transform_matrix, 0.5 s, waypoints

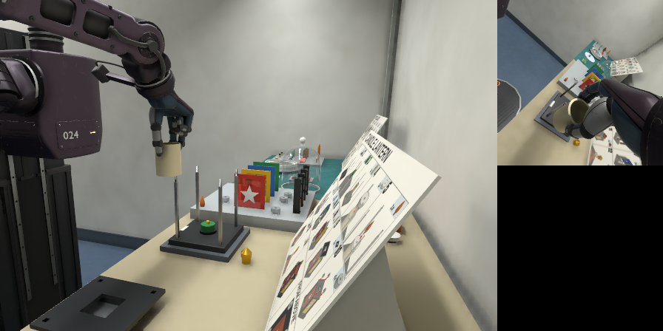R 372 -45 197, 0 0 -100, 1 100 0, 41, tips 13 11 105, 20 65 105, 6 65 105, -9 34 48, -18 34 44. Base. Camera 696 -569 287, -29 94 -20, 95 30 2
matrix: -1.000 0.009 -0.002 0.372 0.009 1.000 -0.004 -0.045 0.002 -0.004 -1.000 0.197; gripper: 0.041; thumb: 0.013 0.011 0.105; index: 0.020 0.065 0.105; middle: 0.006 0.065 0.105; ring: -0.009 0.034 0.048; little: -0.018 0.034 0.044
base: 0.000 0.000 0.000

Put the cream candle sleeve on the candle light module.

matrix: -0.988 0.152 0.001 0.409 0.152 0.988 -0.004 0.042 -0.002 -0.003 -1.000 0.148; gripper: 0.026; thumb: 0.014 0.027 0.103; index: 0.019 0.057 0.104; middle: 0.006 0.057 0.103; ring: -0.008 0.035 0.048; little: -0.018 0.035 0.042
